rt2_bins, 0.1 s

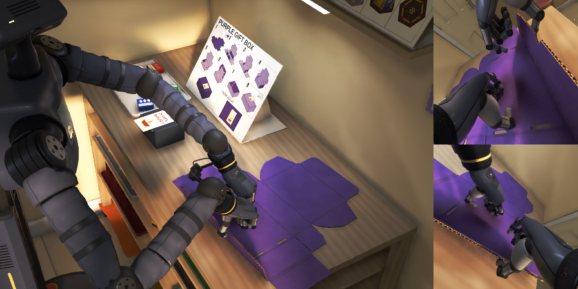R 527 -188 57, -5 -3 -100, 91 41 -6, 42, tips 14 6 116, 15 83 115, 6 44 74, -10 40 66, -21 40 60. L 563 -65 -1, 1 -1 -100, -61 79 -1, 28, tips 16 -17 107, 16 -77 108, 6 -44 74, -10 -40 66, -21 -39 60. Base. Camera 264 -1206 1178, 16 77 -62, 98 -20 0

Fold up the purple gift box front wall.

0 123 126 127 134 117 129 163 128 128 129 128 125 127 128 128 128 128 128 128 128 128 128 128 128 128 128 128 128 177 128 128 128 128 128 128 128 128 128 128 128 128 128 128 128 128 128 128
